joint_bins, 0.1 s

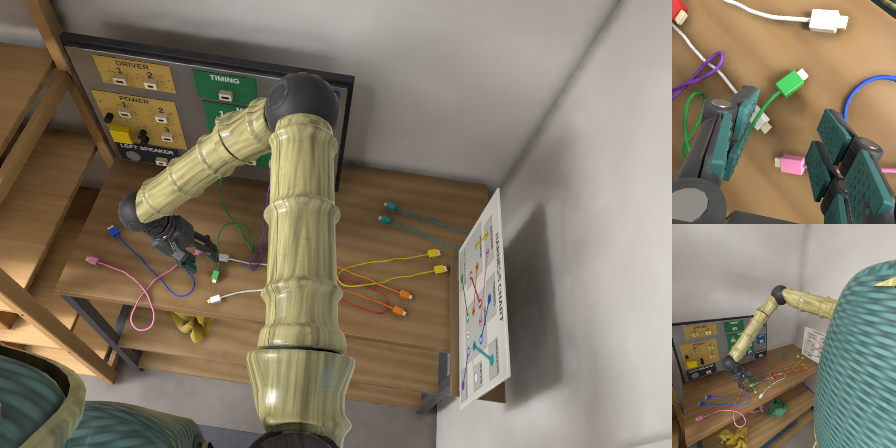R joints 100 14 42 101 -86 -69 -103, 646 -92 821, -8 -41 -91, -8 91 -41, 52. Torso joints 761. Camera 33 -214 1954, 49 -17 -85, -21 -98 8

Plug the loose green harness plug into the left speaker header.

128 142 133 135 123 143 120 125 128
